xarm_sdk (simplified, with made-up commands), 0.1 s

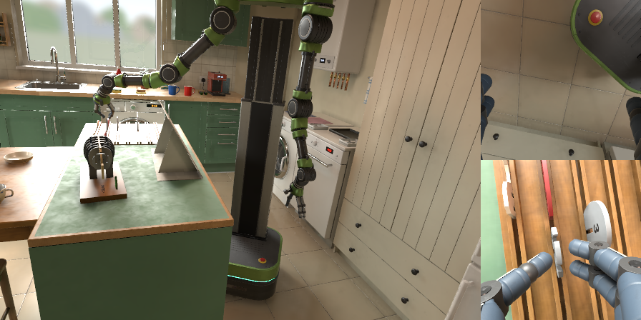R 71 -895 984, -41 -8 -91, -45 89 13, 16, tips 0 -17 145, 12 16 147, -12 16 147. L 144 265 629, 8 6 -100, -82 -56 -10, 126, tips 0 75 145, 12 -74 147, -12 -74 147. Base. Camera 1662 183 1427, -93 -15 -34, -19 98 9
right.set_servo_cartesian([70.6, -895.0, 984.1, 172.0, -23.7, -149.9])
right.set_gripper_position(107)
right.move_thumb(0.0, -17.0, 145.4)
right.move_index(11.5, 16.3, 146.7)
right.move_middle(-11.5, 15.6, 146.5)
left.set_servo_cartesian([144.5, 265.4, 628.7, -174.5, 0.0, -55.6])
left.set_gripper_position(850)
left.move_thumb(0.0, 75.2, 145.4)
left.move_index(11.5, -74.1, 146.5)
left.move_middle(-11.5, -74.1, 146.5)
base.move(0.0, 0.0, 0.0)

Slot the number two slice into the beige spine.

right.set_servo_cartesian([71.7, -895.2, 967.0, 172.0, -23.7, -149.9])
right.set_gripper_position(109)
right.move_thumb(0.0, -17.5, 145.1)
right.move_index(11.5, 17.1, 146.8)
right.move_middle(-11.5, 16.3, 146.2)
left.set_servo_cartesian([144.6, 265.3, 628.6, -174.5, 0.0, -55.6])
base.move(0.1, 0.1, 0.0)
